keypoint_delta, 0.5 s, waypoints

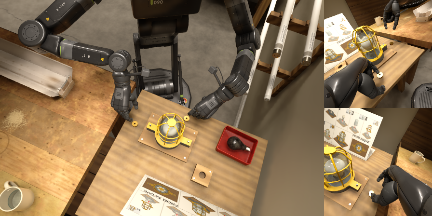R -82 834 346, 31 94 -11, -34 0 -94, 25, tips 15 19 124, 15 75 126, 7 44 74, -10 40 66, -21 39 60. L 178 898 393, -27 94 19, 69 5 73, 24, tips 15 -19 124, 16 -74 125, 6 -43 74, -10 -40 66, -21 -39 60. Base. Camera 947, 4 91 40, 100 -4 0

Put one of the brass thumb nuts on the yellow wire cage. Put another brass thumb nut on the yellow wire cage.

R495569514502499489500499499t500499500i500500500m500500500r500500499l500500500 L488506474504496512505501511t500499500i500501500m500499500r500500500l500500499 B500500500
